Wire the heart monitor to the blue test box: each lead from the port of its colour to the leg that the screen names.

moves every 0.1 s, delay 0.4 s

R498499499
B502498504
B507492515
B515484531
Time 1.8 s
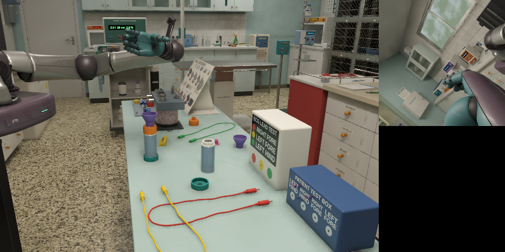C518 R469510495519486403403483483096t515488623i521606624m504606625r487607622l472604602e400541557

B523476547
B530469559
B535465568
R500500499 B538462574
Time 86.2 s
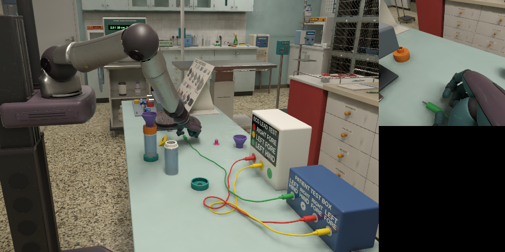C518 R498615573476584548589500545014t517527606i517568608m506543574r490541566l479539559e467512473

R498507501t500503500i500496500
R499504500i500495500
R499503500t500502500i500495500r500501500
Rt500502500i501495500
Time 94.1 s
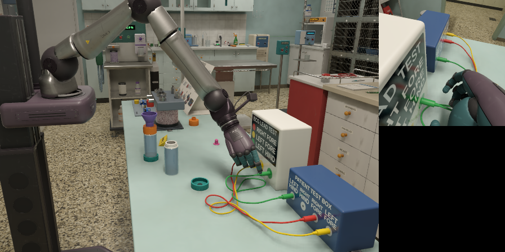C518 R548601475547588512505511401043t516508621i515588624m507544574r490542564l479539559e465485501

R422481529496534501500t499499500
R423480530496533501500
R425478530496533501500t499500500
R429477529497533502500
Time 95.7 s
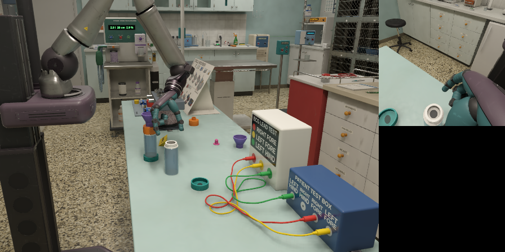C518 R484584497527586457415500447048t515504625i515590625m507544574r490540566l478539560e450466521

Rt500491500i504510500m498512533r499501525l502497513
Rt500487499i505512499m498541547r497526550l499509538
Rt500489499i504510499m498554538r497553550l494540546
Rt500493499m500544517r498563528l492567526
Rm500527502r500538507l495551506
Rm500513499r501517498l499527494
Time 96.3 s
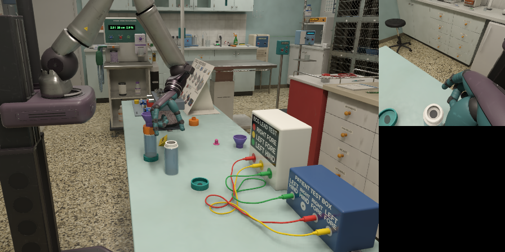C518 R484584497527586457415500447061t515497625i518598626m505548598r490539582l480536568e450466521

Rr500507499l500509496
R500503498502500501500t500513501i500489500m500489499r500491499l500495502
R502508495505500502500t500515502m500488500l500492504
R504514492508500504500t500510501i500489500m500488500
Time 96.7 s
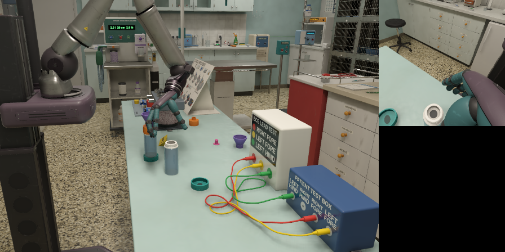C518 R484584497527586457415500447096t515488623i521604625m504602626r487601623l472598605e450466521

R505519490509500505500t500504500r500496500l500496502
R504523491508500505500t500502500m500499500l500497501
R502526494t500507500i500496500m500499500
R500527497t500501500i500499500r500499500
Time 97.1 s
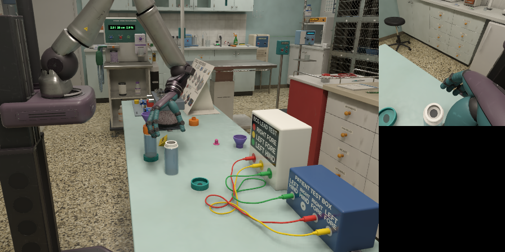C518 R484585497526588459415500447079t515500625i521593625m504595625r488594622l472596607e450466521

R499526499t500505500i500497500m500497500
R499520499t500498500i500502500m500499500
R499512499
hold
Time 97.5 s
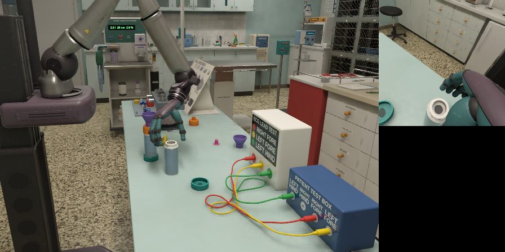C518 R486593495521592466415500447070t515505625i521589626m504592625r488591622l472592608e454470517

hold
R499500500t500510500i500489500m500488500r500489500l500484501
hold
Rt500510500i500489500m500488500r500489500l500487500
